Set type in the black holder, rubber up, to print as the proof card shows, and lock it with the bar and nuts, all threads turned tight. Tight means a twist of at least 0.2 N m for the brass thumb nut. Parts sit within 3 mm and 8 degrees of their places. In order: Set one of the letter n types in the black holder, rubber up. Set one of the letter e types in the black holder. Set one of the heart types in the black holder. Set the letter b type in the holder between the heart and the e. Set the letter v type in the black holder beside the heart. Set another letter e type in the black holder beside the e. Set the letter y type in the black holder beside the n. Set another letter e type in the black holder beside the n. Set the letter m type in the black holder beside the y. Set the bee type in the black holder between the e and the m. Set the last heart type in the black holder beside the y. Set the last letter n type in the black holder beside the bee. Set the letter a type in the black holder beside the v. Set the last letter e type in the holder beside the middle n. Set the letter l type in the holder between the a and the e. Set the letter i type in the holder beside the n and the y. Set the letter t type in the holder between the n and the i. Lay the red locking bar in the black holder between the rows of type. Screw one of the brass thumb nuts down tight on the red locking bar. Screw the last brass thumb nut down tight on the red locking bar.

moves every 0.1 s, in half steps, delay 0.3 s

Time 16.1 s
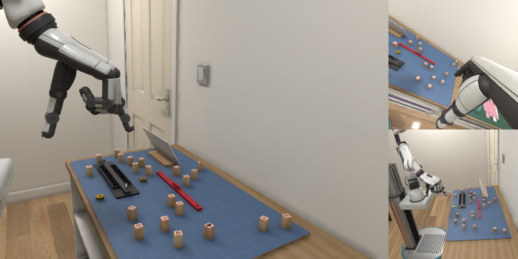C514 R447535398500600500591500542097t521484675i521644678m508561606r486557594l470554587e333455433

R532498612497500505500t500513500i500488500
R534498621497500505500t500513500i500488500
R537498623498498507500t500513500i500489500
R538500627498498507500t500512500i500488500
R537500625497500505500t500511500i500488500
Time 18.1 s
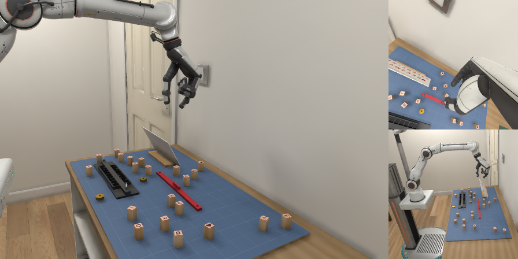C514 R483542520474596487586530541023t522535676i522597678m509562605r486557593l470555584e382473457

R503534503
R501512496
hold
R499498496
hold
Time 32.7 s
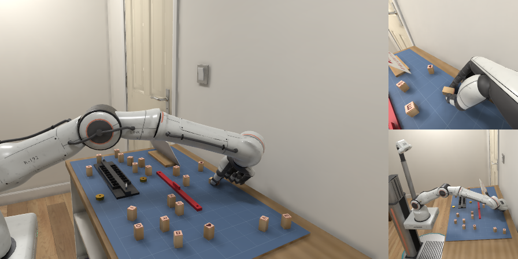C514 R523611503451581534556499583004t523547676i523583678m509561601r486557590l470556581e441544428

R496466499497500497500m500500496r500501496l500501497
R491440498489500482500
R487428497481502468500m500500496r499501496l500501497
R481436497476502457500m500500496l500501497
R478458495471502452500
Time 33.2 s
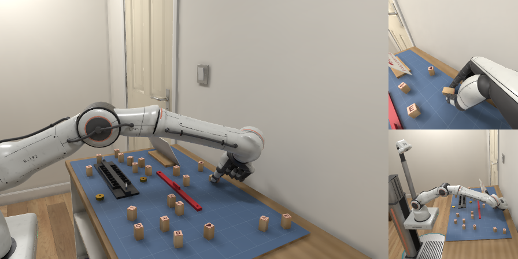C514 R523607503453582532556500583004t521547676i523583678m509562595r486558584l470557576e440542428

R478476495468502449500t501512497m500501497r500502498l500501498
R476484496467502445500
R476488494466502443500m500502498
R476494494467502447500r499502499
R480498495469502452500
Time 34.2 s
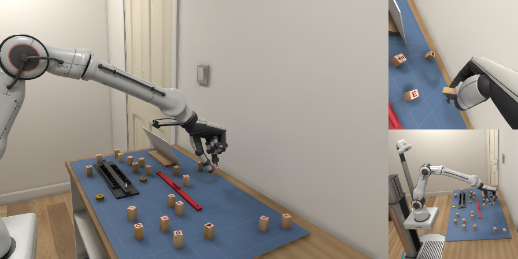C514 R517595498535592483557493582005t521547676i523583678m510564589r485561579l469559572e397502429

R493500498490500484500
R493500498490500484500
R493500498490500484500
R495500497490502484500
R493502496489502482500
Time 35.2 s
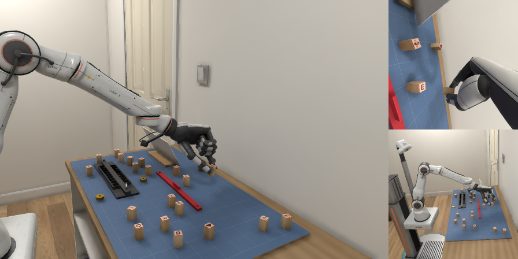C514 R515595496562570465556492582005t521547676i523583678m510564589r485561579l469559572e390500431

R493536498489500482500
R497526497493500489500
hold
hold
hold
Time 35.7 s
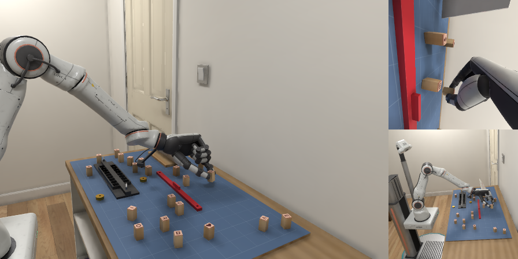C514 R514602495574551456555491583005t521547676i523583678m510564589r485561579l469559572e392503437

hold
hold
R499498496t502512497
hold
R499498496
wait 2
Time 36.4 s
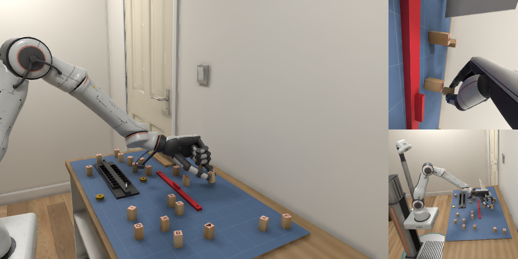C514 R514602495574550456555491583005t521547676i523583678m510564589r485561579l469559572e392503438

R498500499500504492500
R498504499498506484500
R498512499497504480500
R498516501497504482500
R498518501499502488500
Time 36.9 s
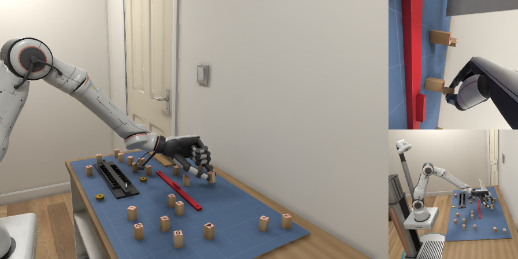C514 R514602495575547454556489582005t522547676i523583678m510564589r485561579l469559572e393504439

R498518499
R499516496
R501518498
R499512498
hold
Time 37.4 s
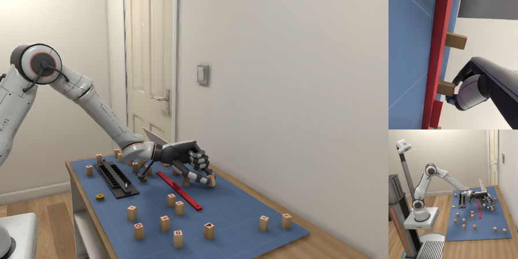C514 R514606495578541453556486581005t522547676i523583678m510564589r485561579l469559572e396507444

R499504496
hold
hold
hold
R499502496498502494500t500510497i501490496
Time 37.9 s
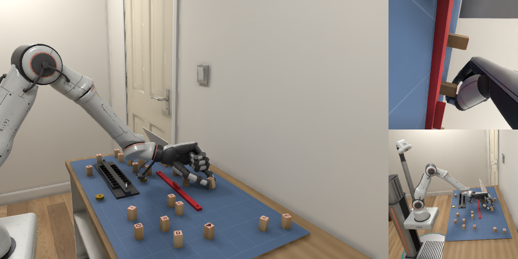C514 R514608495577543453557487581005t522547676i523583678m510564589r485561579l469559572e396507444

R499502496499500498500t500504499i500496499
R501500496501500498500t500499500i500501500
R499498498
Rt501498500i500501500
Rt501498500i500502500
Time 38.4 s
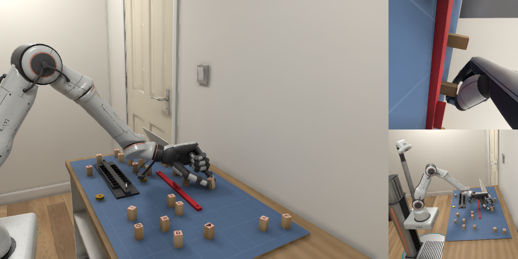C514 R514608495577544453557487581006t521547676i522584678m510564589r485561579l469559572e396507443

R499498496499500498500t501495500i500505500m500500501r500500501l500500501
Rt500494500i499507500m500500503r500499502l500499502
Rt500496500m499498510r500497508l501497508
Rm499499507r500498505l501498505
Rm499499510r500498509l501498508
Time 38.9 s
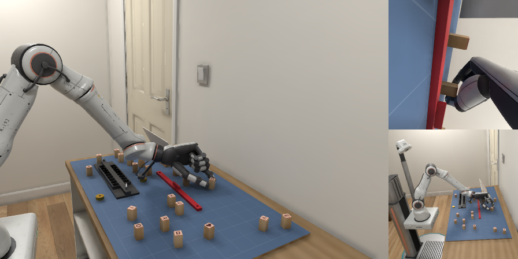C514 R514608495577544453557487581012t522543676i523588678m510564589r485561580l468559572e396507443

Rm500500507r500499507l501499506
Rm500500507r500499507
Rt500501500r500500503
R499492498502500501500m500500503l501500501
R498486499505500505500t500498500i500501499r500500501
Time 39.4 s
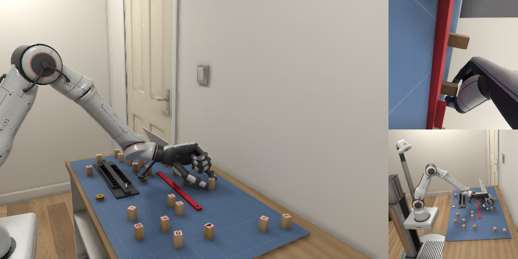C514 R514608495577544453557487581017t522540676i522593679m509562602r486558591l469556583e396507443

R499478498506498509500t500495500i500505499
R501472498509498512500
R501468496513498517500
R501464496513496519500
R501462496510498514500t500499500
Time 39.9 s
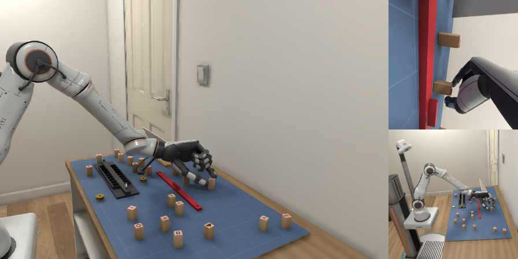C514 R514606495575549456557487581020t522537676i522596678m509562606r486557594l470556584e395505441

R499464498506502507500
R502472499506514509500
R506482498510526514500
R508490500513538519500
R508492498520548522500
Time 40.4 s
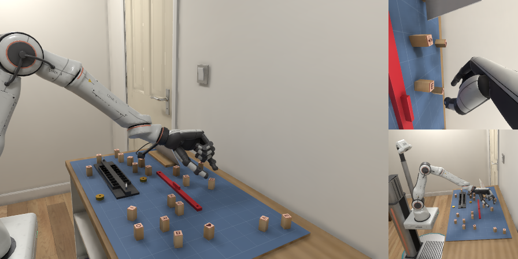C514 R514597495568562461559487580024t522535676i522598678m509562606r486557594l470556585e390501434

R508494498527560524500
R511494493534570526500
R510496491541576522500
R510496489543576515500
R507496488546576509500
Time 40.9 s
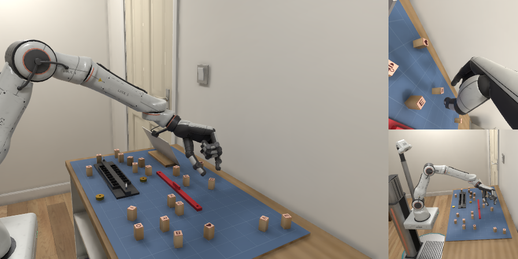C514 R515596494533582452590489543024t522535676i522598678m509562606r486557594l470556585e395505440

R506496484547576504500
R504500484543570497500
R503502487535560493500
R500514492523540494500
R500522494512524497500
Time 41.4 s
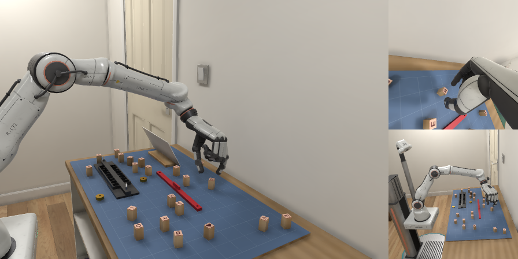C514 R515597493498599484595497470024t522535676i522598678m509562606r486557594l470556585e405512444

R499518496504510499500
R499504496
R499496496499500498500
hold
hold
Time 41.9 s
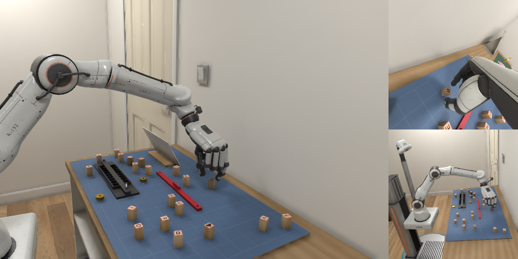C514 R516601493499600501583501445024t522535676i522598678m509562606r486557594l470556585e406513444

R501496498500492500500
R504496499500482500500
R503496497500476500500
R503500497502476499500
R505498497502476499500
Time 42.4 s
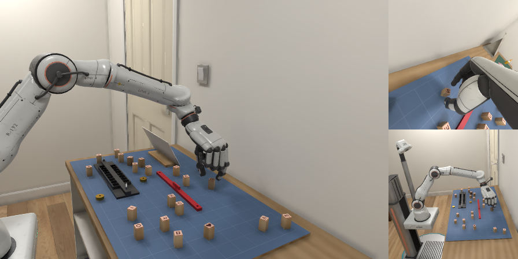C514 R516601493500600500585500448024t522535676i522598678m509562606r486557594l470556585e406512444

R503500497502480499500t500502500i500499500
R501510498500488500500t500508500i500494500
R499522498t500512500i500490500
R499528498t500511500i500490500
R498526499t500510500i501490500
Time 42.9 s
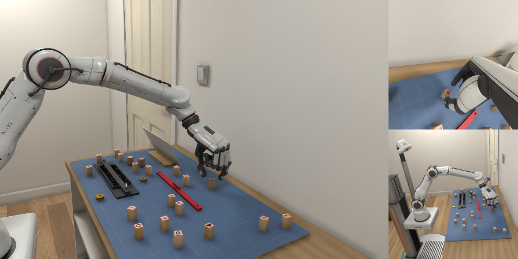C514 R517601492500600500594501467023t522536676i522598678m509562606r486557594l470556585e404509440

R498514499t500499500i499500500
Rt500503499i500496499m500500498r500500498l500500499
Rt501508497i501492497m500499495r500500496l500500496
Rt501512497i502488497r500500496l501500496
R499498498m500500495r500500496l501501496
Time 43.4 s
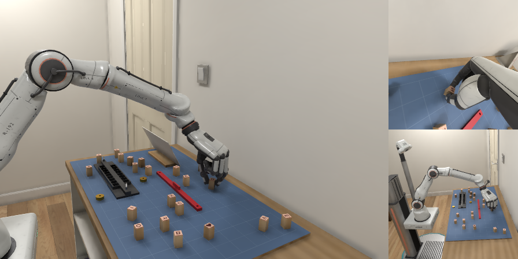C514 R517607493500600500595500468007t522547677i522587678m509562606r486557594l470556585e405510440

Rm500500495r500500496l501501496
R499496498r500501496
R498478499m500500496r500501496l501501497
R490458501501502498500m500500496r500501496l500501497
R461442508501508498500
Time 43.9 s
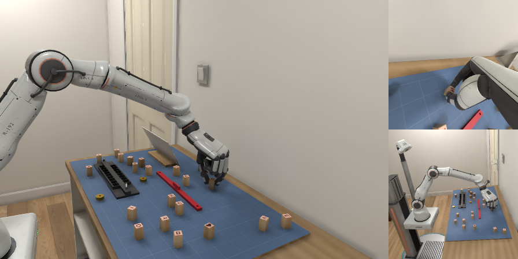C514 R517607493500600500595500468004t522548676i523585678m509562598r486557588l470557579e405510440

R428440517500514500500m500500496r500501496l500501497
R399456525498518501500t501511497m500500496l500501497
R382476529498522501500
R376490531498524501500m500501497r499502498l500501499
R373496530498524501500
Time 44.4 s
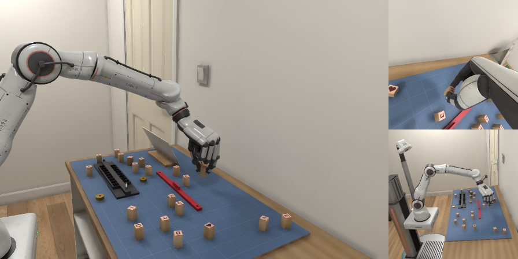C514 R507595495501600501592499461004t522548676i523585678m509562593r486559582l469558574e398506439

R375500529498522501500
R375502529499522502500
R376500531497524503500
R376500531497524503500
R373502530499524502500
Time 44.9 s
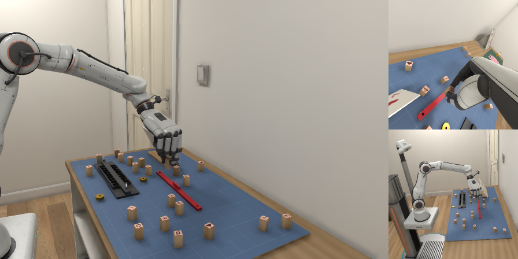C514 R473593504504600500581497442004t522549676i523585678m510563589r485560580l469559572e384501439

R375502529499522502500
R373500530499522504500
R377500529499524504500
R381500527497524503500
R391502527497520503500
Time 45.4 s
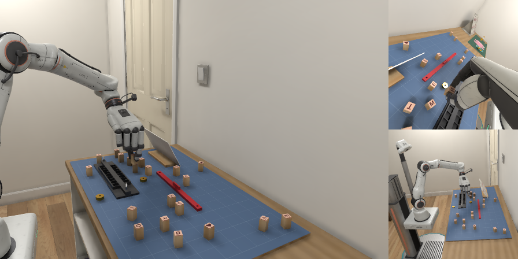C514 R439593513505600498566496425004t522549676i523585678m510563589r485560580l469559572e376501443

R416508520499516502500
R447510512501510504500
R474508505
hold
hold
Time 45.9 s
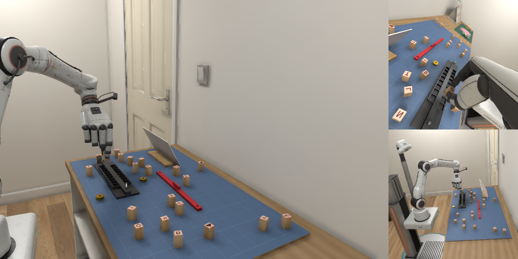C514 R412594520505600496551494414004t522549676i523585678m510563589r485560580l469559572e370503450

hold
R499510496500502500500
R499524496499502498500
R499532498
R499530498
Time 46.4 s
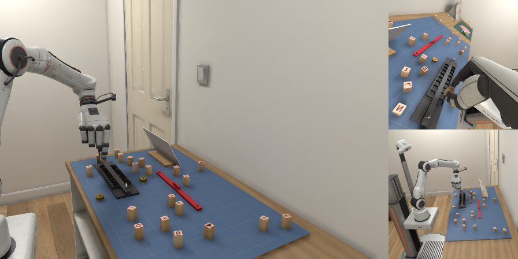C514 R410595521503600497551496414004t522549676i523585678m510563589r485560580l469559572e370504451

R499524498
R499516498
R499512498
R499512498
hold
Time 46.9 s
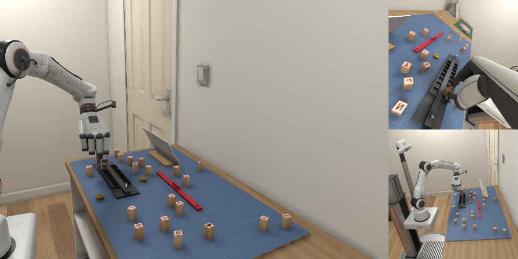C514 R410603520504600496550495414004t522549676i523585678m510563589r485560580l469559572e370505453

hold
R499498498
hold
hold
hold
R499500498t501505499i501495499m500501500
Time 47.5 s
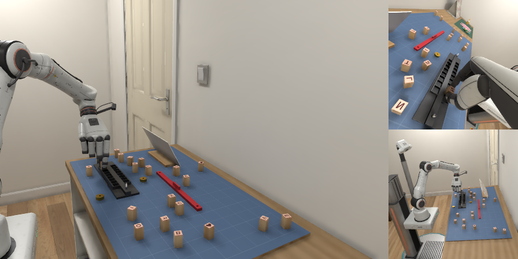C514 R410605520504600496550495414004t522549676i523585678m510563589r485560580l469559572e370505454

Rt499500500i500499500m500500501
Rt500499500i500501500m500499500
Rt500498500i500501500m500499500
Rt500498500i499502500
Rt500497500i499503500
hold
R501488498t500495500i500504500m500500503r500499502l501498503
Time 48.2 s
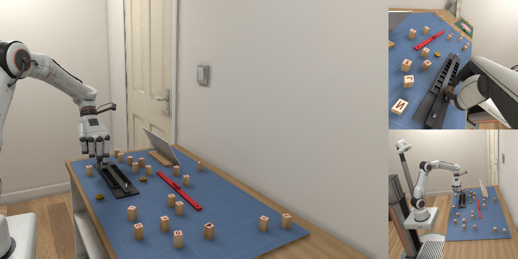C514 R410605520504600496550495414007t522546676i523587678m510562589r485560580l469559572e370505454

R501470498t500491500i500509500m499499510r501496505l501497504
R515456496500484500500m499501508r500498508l501497508
R540454496500456500500t500494500m500500505
R563466496502432501500m500500503r500500504l501499505
R575484495502422501500m500500503r500500503l501500505
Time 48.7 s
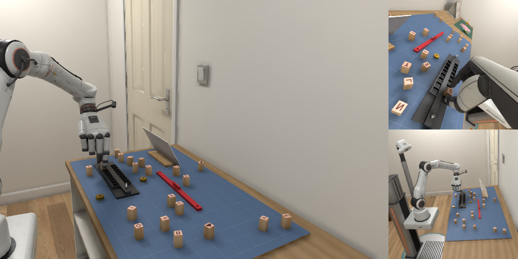C514 R411601520504600496551495414018t521539677i522595678m509561595r486558584l469557576e370505453

R579496493501418502500m500500503r500500503l500500503
R579498495501418502500m500500503r500500503l500500503
R576498496502420501500m500500503r500500503
R573498495504422501500m500500503
R569498494504426499500m500500503
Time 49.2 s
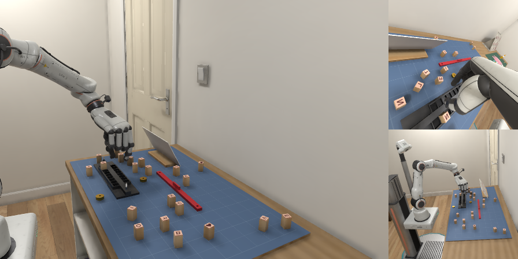C514 R429596520502600499594498466024t521535677i522598678m509562600r486558591l469556584e369497436

R562496494502434499500m500500503
R555498496502442499500
R547502496504452499500
R538508496504462499500
R528518497502474499500
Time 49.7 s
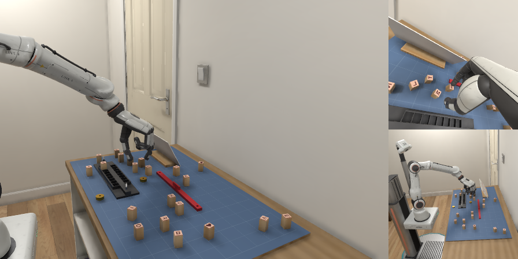C514 R448596519499600499594501534024t521535677i522598678m509561605r486557593l469555585e369494421

R518520497502486499500
hold
hold
R499498498502500499500
hold
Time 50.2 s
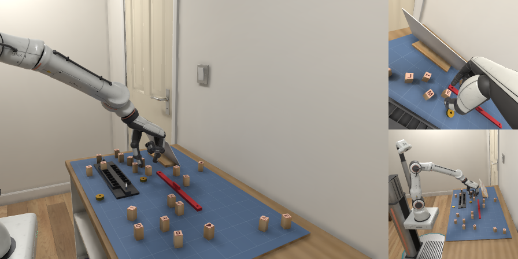C514 R456600519499600499581501558024t521535677i522598678m509562605r486557593l469555585e372495422

hold
R499510498t500505500i499495500
R499524498t500511500i500489500
R499530498t500512500i500488500
R501526498t500511500i501487500
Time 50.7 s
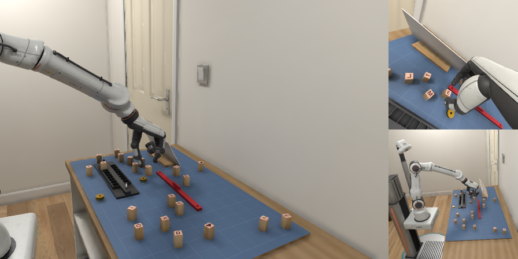C514 R456600519500600500581500558024t521535677i522598678m509562605r486557593l469555585e372495422

R499516498t500509500i501494500
R499504498t500499500i500499500
Rt501503498i501495498m500500499r500500499l501500499
Rt501507497i501490497m500499495r500500496l501501496
Rt501512496i502488496
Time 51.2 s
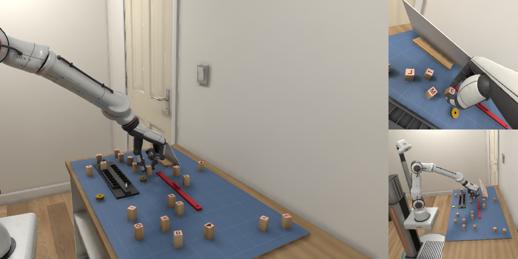C514 R456606519500600500581500558005t521548677i522585679m509562606r486557593l469555585e374495424

Rm500500495r500500496l501501496
R499494498t501512497i502489497m500500495r500500496l501501496
R499480498t501512497r500500496
R499462498502502499500m500500496r500501496l500501497
R495448495500518500500m500500496r500501496l500501497
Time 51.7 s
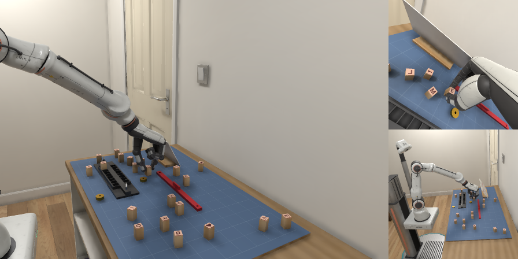C514 R456606519500600500581500558004t521547676i523584678m509562600r486557589l470557580e374495424

R490444492500536500500
R487454491499550498500m500500496r499501496l500501497
R485472490498560501500m500500496l500501497
R482484488498572501500
R480492487498584499500i501488496m500501497r500502498l500501498
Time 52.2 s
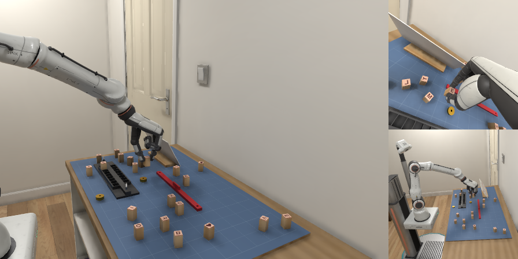C514 R454595518500600501591500542004t521548676i523584678m510562594r486558583l470558576e371494421

R479498485496588499500
R479500485496590501500m500502498r500502499
R477502485496592501500
R476502486496594501500
R477502483497594503500
